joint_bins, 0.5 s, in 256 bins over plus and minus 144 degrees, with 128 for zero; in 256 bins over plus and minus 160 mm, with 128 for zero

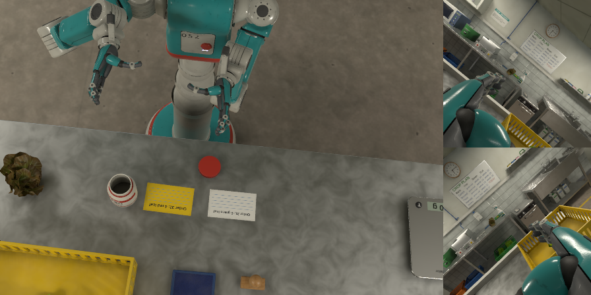R joints 86 55 -29 129 -131 82 -38, 365 -140 415, 68 73 2, 73 -68 -13, 63, tips 10 -25 70, 13 87 70, 2 88 71, -8 88 68, -20 83 55. L joints 60 -14 -9 126 0 -87 93, 390 21 395, 58 -81 12, -81 -59 -2, 63, tips 10 24 70, 14 -88 70, 2 -88 71, -8 -88 68, -20 -82 56. Torso joints 369. Camera 829 16 1337, -36 5 -93, -8 99 9

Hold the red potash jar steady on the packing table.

122 132 130 130 128 122 127 255 128 128 128 128 128 128 128 128 128 128 128 128 128 128 128 128 133 125 130 130 122 132 255 128 127 129 128 129 129 128 128 128 128 129 129 128 128 128 127
